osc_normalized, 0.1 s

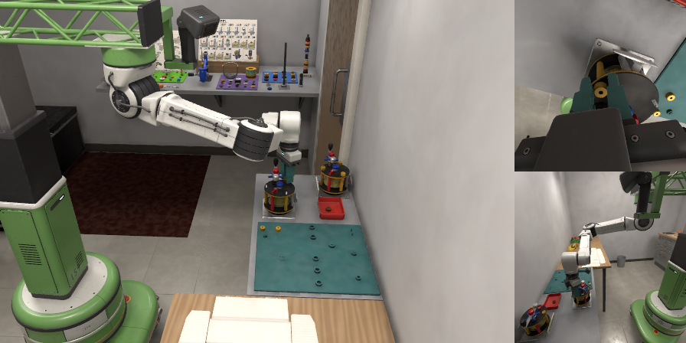R 777 215 112, 0 0 -100, 55 -83 0, 21. Base. Camera 783 -1064 897, -8 86 -51, 100 10 1

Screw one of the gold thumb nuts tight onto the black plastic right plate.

[0.000, 0.000, 0.000, 0.000, 0.000, 0.000, 0.33, 0.000, 0.000, 0.000]
